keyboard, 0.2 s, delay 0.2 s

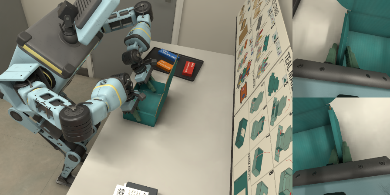R 5 859 787, 41 90 -13, -32 1 -95, 8. L 80 855 1003, 59 80 -10, -32 11 -94, 24. Base. Camera 893, 3 68 73, 100 -4 0

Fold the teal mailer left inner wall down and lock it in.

R> x3 L> a1 s1 x17
